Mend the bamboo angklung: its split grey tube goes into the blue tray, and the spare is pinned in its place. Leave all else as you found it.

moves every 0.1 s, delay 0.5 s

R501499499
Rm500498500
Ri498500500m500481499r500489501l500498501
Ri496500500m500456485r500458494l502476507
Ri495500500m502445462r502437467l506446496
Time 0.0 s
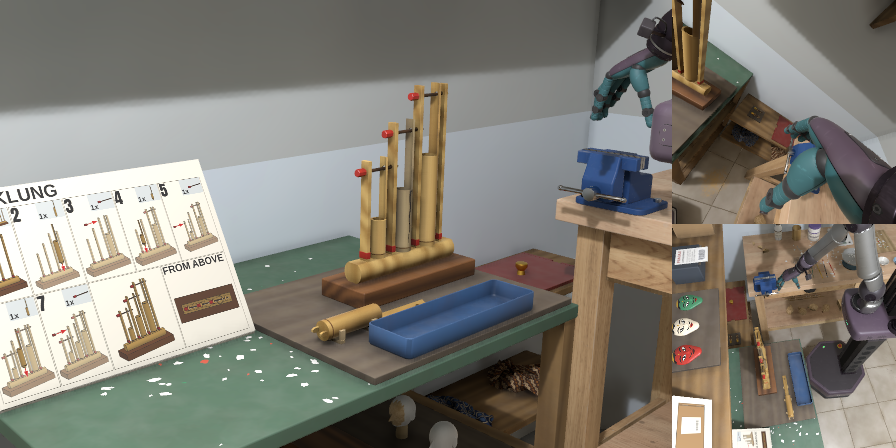C516 R636558653500600500438500579096t515488623i521606624m504606625r487607622l472604602e642432588

Rm502459456r503450448l507439468
Ri498500500m502483469r502477457l505462455
Rl501489465
Rm500499494l500500486
R500500499t500501500i500499500m500500496r500501495l500501494
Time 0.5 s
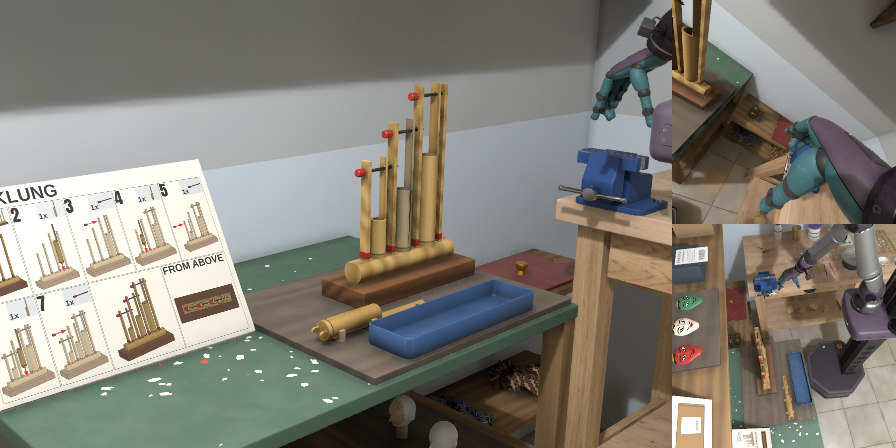C516 R636557653500600500438500579080t515488623i517606624m504561609r488562613l474576609e642432588

R488499493502500499500t500512501i500489501
R468497484504499496500t500514501i500488501
R451495475506499494500t500513499i500485495
R442495469507498493500t500511493i500486488
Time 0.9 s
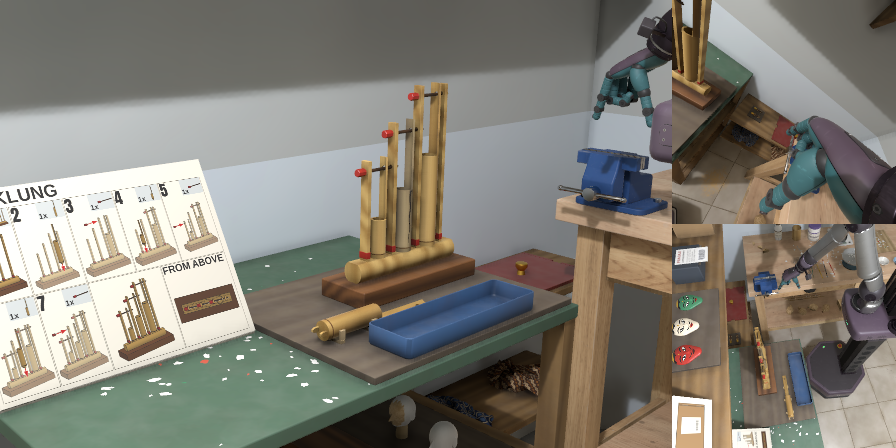C516 R636557653500600500438500579072t515488623i515605624m506544576r490539570l478538563e642432588

R444495469506498493500t500513485i500487483
R451496472506499493500t501511485i501490488
R456496475505499494500t501511489i501490494
R459497476505499495500t501510495i501490499
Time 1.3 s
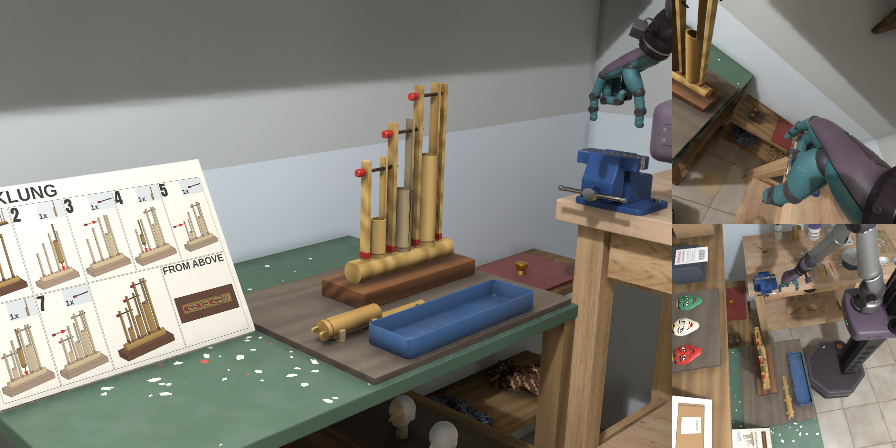C516 R627557649503600504438499578051t515502624i516591624m506544575r490540566l478539560e640430583

R460497478505499495500i501495500
R460497479505499495500t501508499i501495500
R459497478505499495500t500499500i501497499m500500499l501500499
R456496477505499495500t500495500i500499500
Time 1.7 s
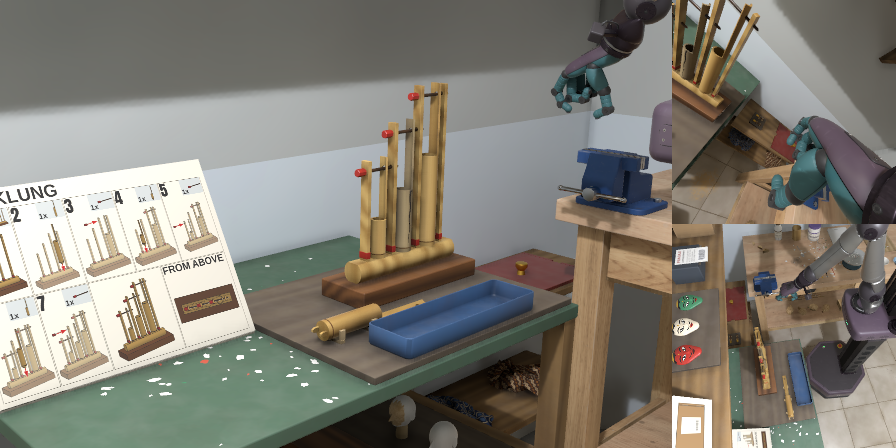C516 R610555640511599511436498577028t516517608i516575608m506544575r490540566l478539560e631428572

R453495476506499495500t500501500i500498500
R448495474506499494500
R444494471507498493500m500500501
R441494469507498493500i500499500
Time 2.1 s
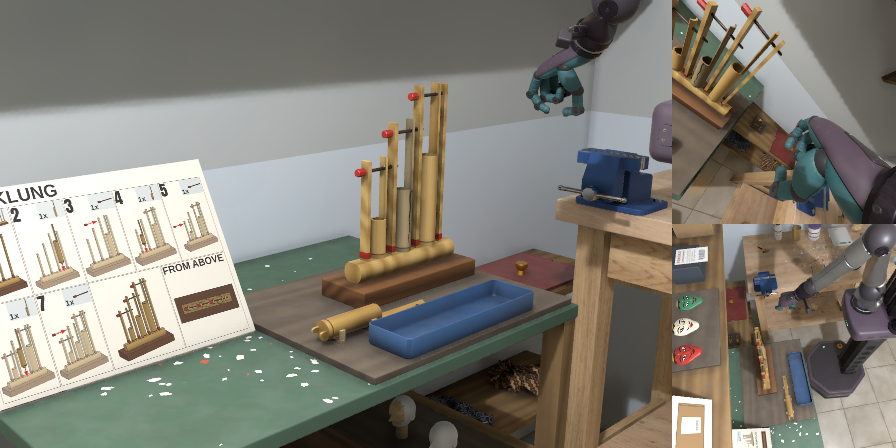C516 R597555633517597517435498576015t517526606i518567607m506544574r490540566l479539560e619430559

R440494468508498493500t501507498i501492497m500500498r500500498l500500499
R440495468508498493500t500501500i500499500m501500500r501500500l500500501
R440495469508498493500t500504499i500496499m500500499r500500499l500500499
R440495470507498492500t500498501i499504502m500500501r500500501l500500501
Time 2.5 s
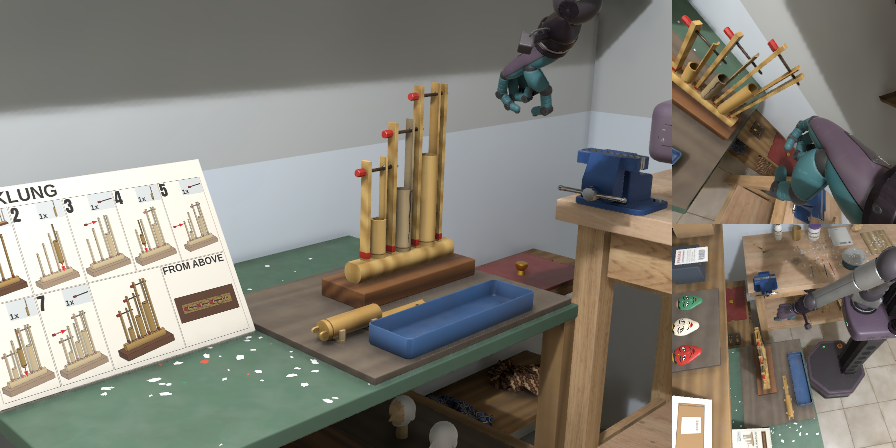C516 R578553624525594524434498575013t517526606i518565608m506544574r490540566l479539559e605437539

R439496473508498492500
R438498481509498491500m500500501
R438501492510499490500
R443505512510499489500
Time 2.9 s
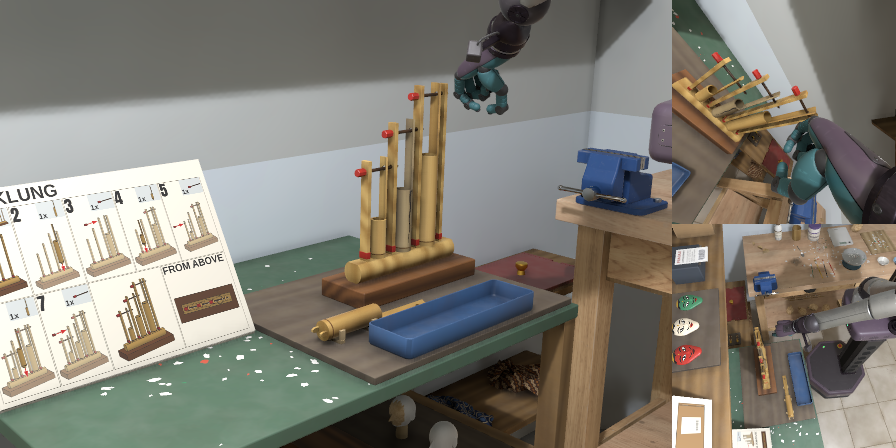C516 R560551614531590532433497574008t517530606i518562607m507544573r490540566l479539559e597451517

R452508528510499489500
R466508534508500491500
R478506529506500494500
R488503519504500496500
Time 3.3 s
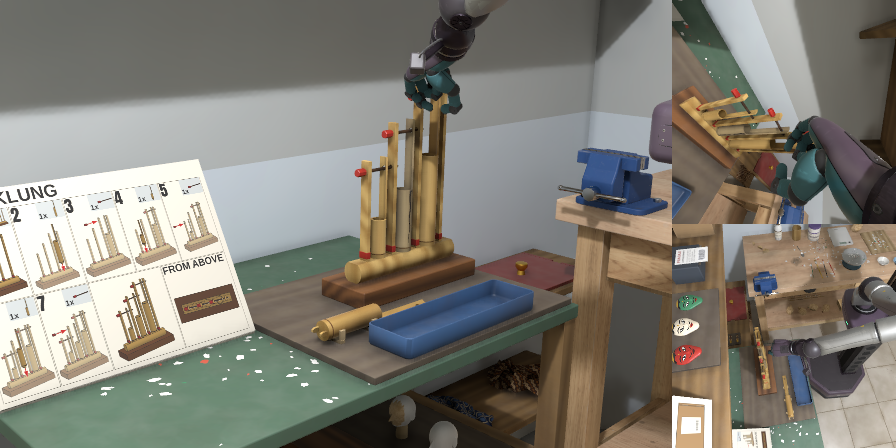C516 R536550608540581543431496572011t517528606i517565608m506544574r490540566l479539560e590466507

R495501510
R498500504
R500500502
hold
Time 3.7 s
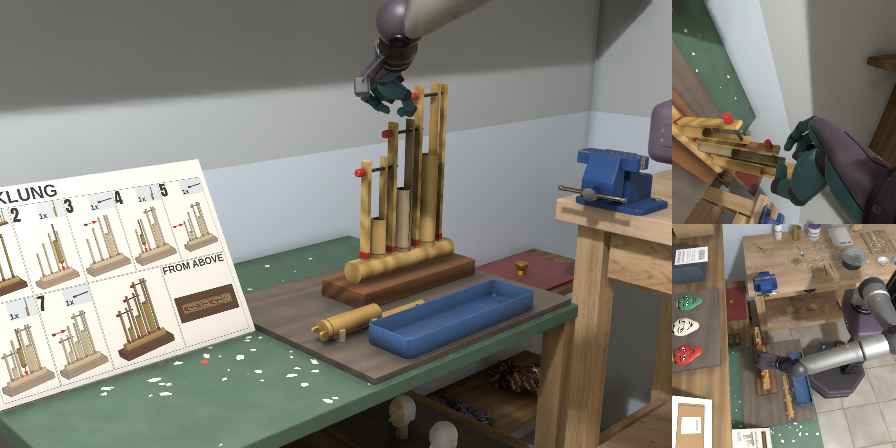C516 R525552617548573549431497572011t517528606i517565608m506544574r490540566l479539560e579480514

hold
hold
hold
hold
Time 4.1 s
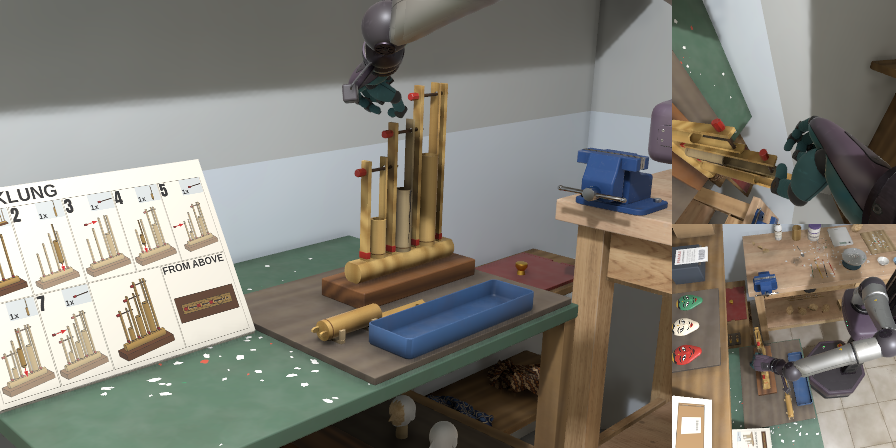C516 R523553620549571551430497572011t517528606i517565608m506544574r490540566l479539560e577482516

R503498500
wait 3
R502500500
R503507502
R505515504
R506522505500499500500
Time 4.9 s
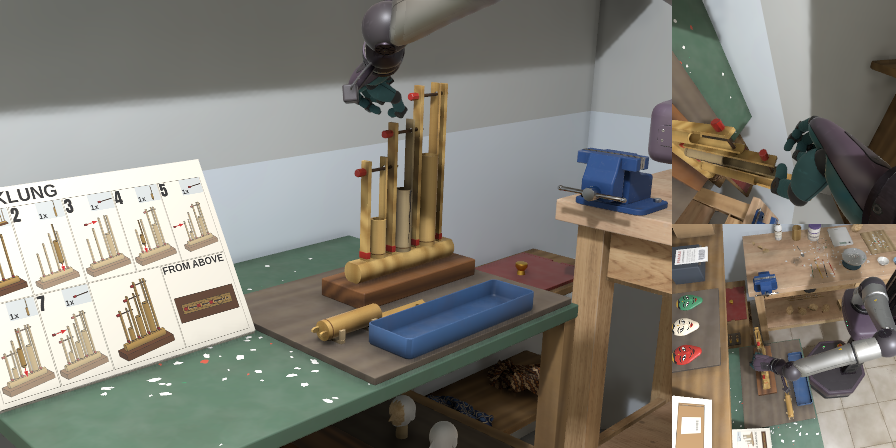C516 R524553620549571551430497572011t517528606i517565608m506544574r490540566l479539560e577482516

R507523505
R506519504
R505513503
hold
hold
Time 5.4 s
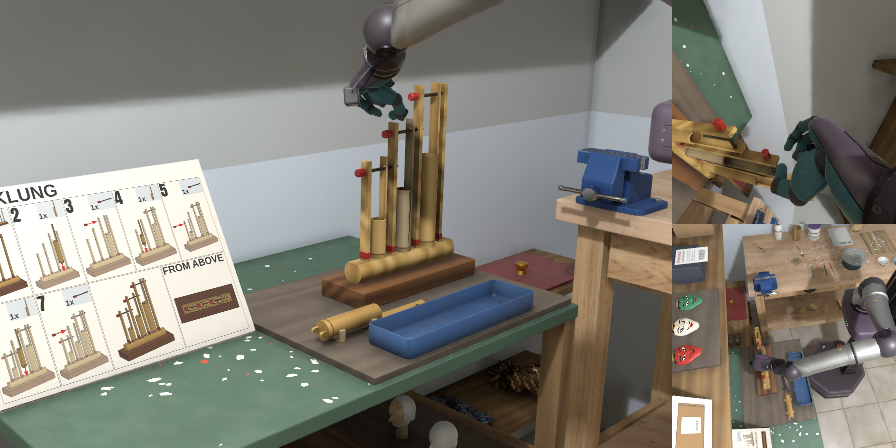C516 R524556621549571551430497572011t517528606i517565608m506544574r490540566l479539560e576484517

hold
Rt500505500i501495500
hold
Ri501494500
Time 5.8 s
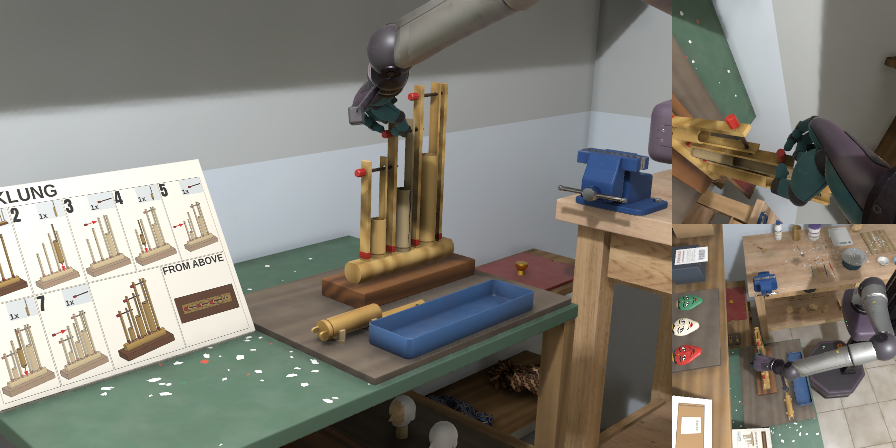C516 R525562622549571551430497571011t517528606i517565608m506544574r490540566l479539560e575487517

Rt500502500i500494500
Ri500494500
Rt500498499i500498498
Rt501500498i501498497m500500497r500500497l500500498
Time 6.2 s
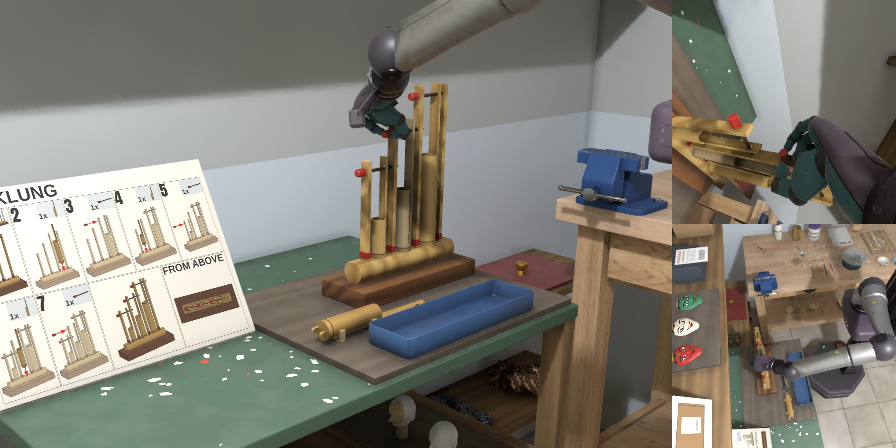C516 R526562622549571551430497571005t517532606i518561608m506544574r490540566l479539560e575487517

Rl501500497
Rt501503499i501495498m500500497r500500497
Rt500503500m500500497r500500497l501501497
Rm500500497r500500497
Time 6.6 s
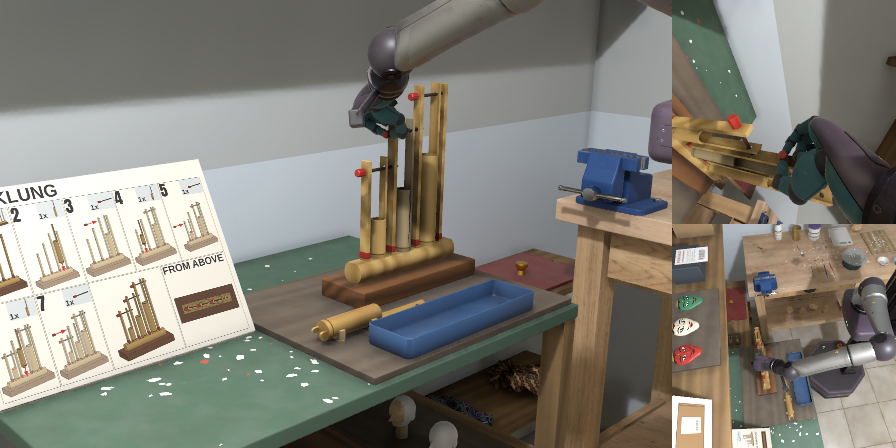C516 R525562622549571551430497571004t517532607i518558609m506544574r490540566l479539560e575487517

Rm500500497l500500498
Rm500500497r500501498l500501498
R498499496
R491499490t500501499
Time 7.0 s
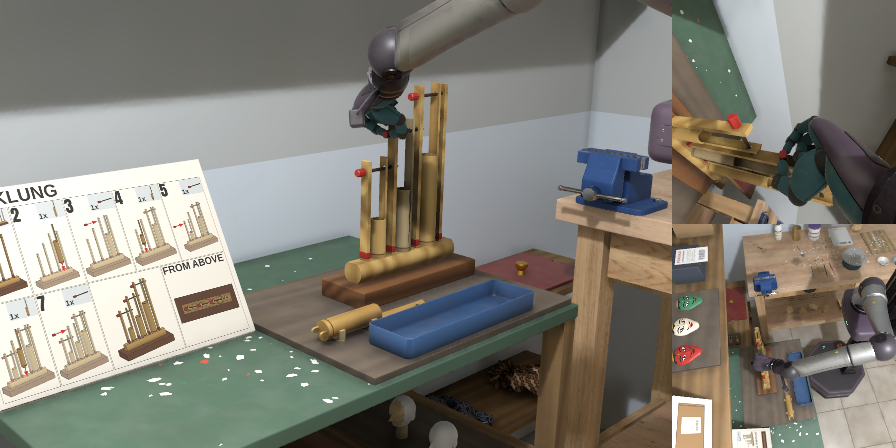C516 R526562622549571551430497571003t518533605i519558608m506544570r490540562l479539557e575487517

R484499483
R480499480
R483499482
R488499487
R493499492t500501500i500498499
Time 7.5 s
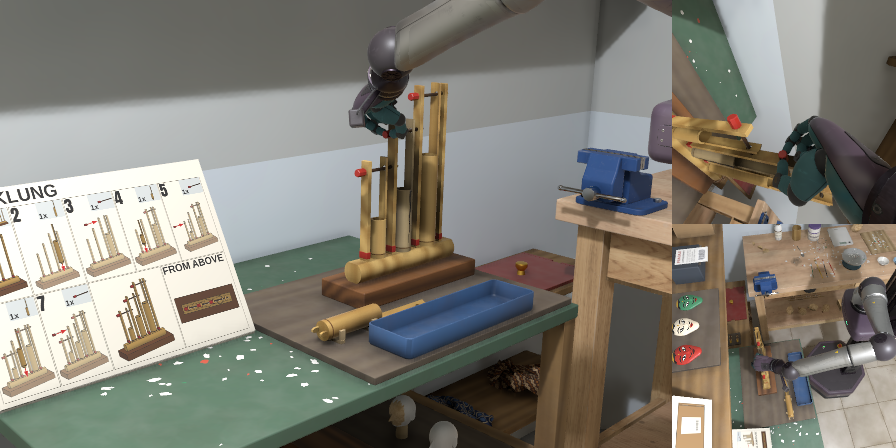C516 R525562622549571551430497571003t518534606i518558608m506544566r490541560l479541554e575488517

Rt499500500i500499500
Rt500498500i500502500
Rt500496500i500504499
Rt500494500i499508499m500500502r500500502l500499501
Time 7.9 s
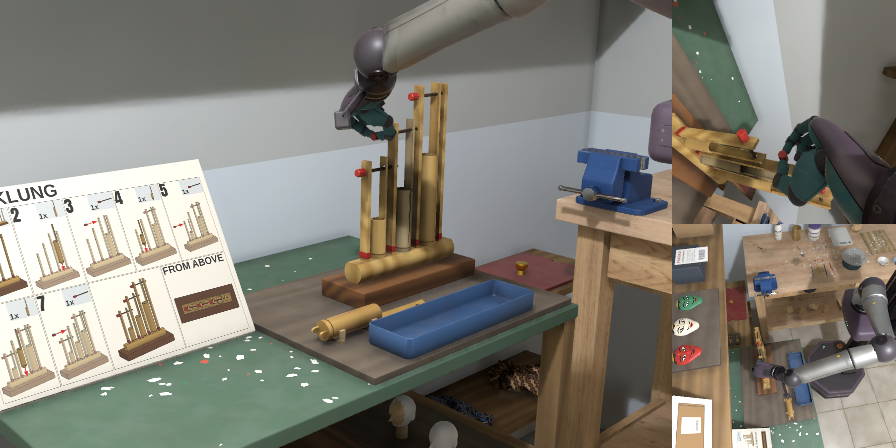C516 R518562615549571551430497571003t518533606i518558608m506544566r490541559l479541554e575489516

Rt500496500i499506499m500500505r500500503
Rt500499500m500500506r500500504l500499502
Rm500500505
Ri500499500l500500502
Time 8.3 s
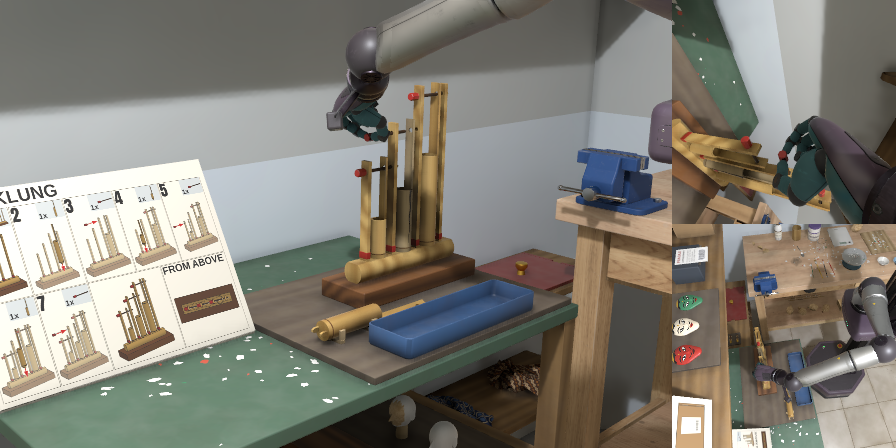C516 R517562614549571551430497571005t518532606i518560609m506544566r490541559l479541554e575490516

Rm500500502r500500502
Rl500500502
hold
Rr500499501l500500502
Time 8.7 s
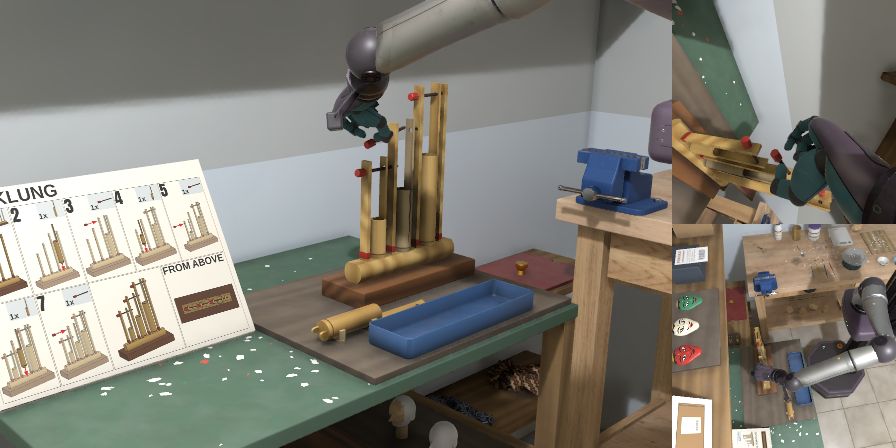C516 R517562614549571551430497571012t518528606i517566607m506543572r490541563l479540555e575490516

hold
R502496500501500499500t500497500i500503500
R506484504506500495500l501499501
R511472508510500489500
R517470513514500485500
R521476516515501483500
R523485519516501483500t499500500
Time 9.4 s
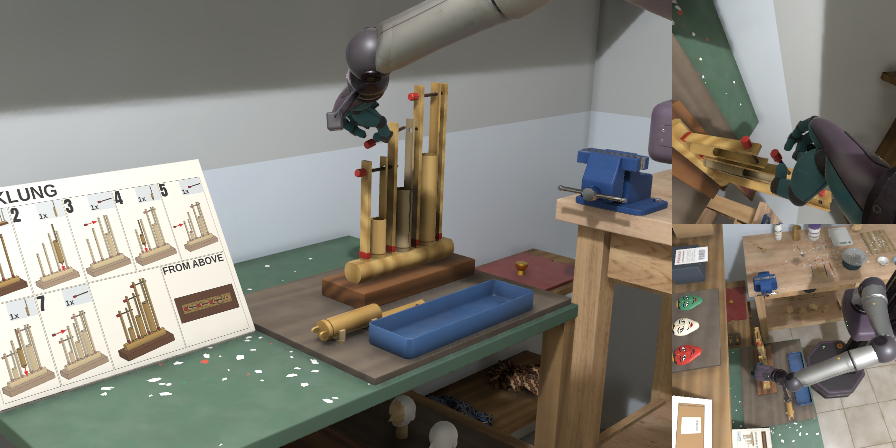C516 R517562614549570551430497571012t518528606i517566607m506543574r491540566l478540559e575490516

R524492521516500483500
R526496522516500483500
R526498521515500483500
R522499518513500486500
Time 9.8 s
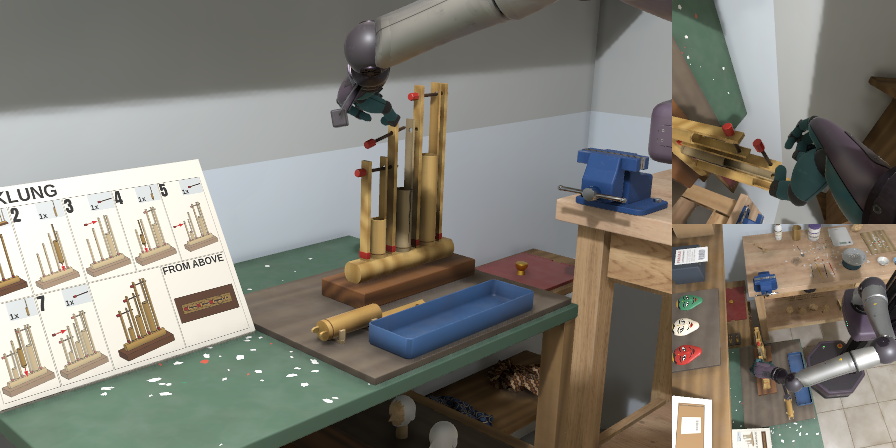C516 R522553618558555560429498571015t518525606i517568607m506543574r491540566l479539560e575492514

R517499513510500490500
R511499508506500494500
R507499505504500496500
hold
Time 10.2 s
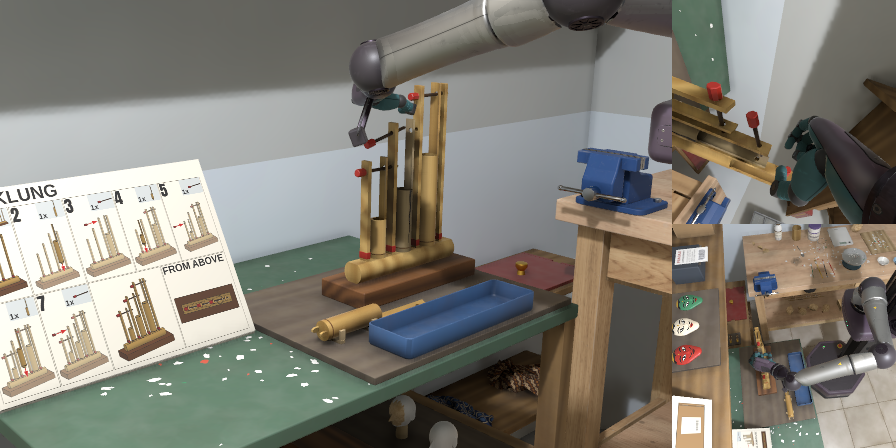C516 R530551626567531568429498571015t517526606i517568607m506543574r491540566l479539560e574502512

R503500501
hold
hold
R503506501
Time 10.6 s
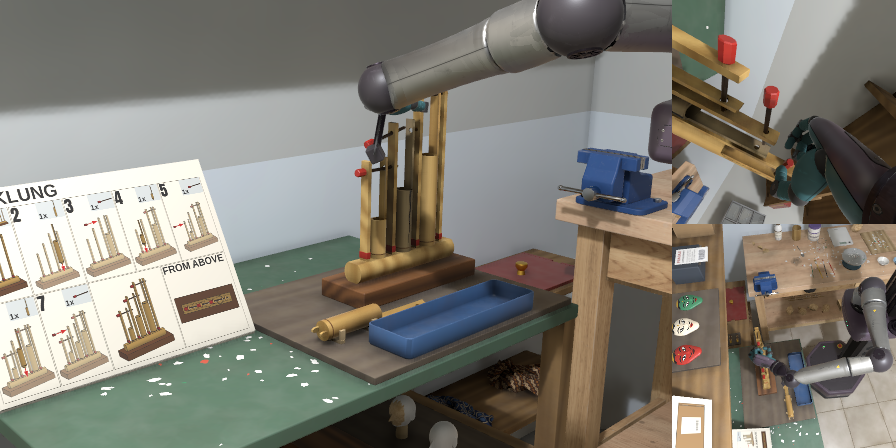C516 R534550630569518570429499570015t517526606i517568607m506543574r491540566l479539560e574508512

R504512503
R505518504
R505519503499501500500
R504515502
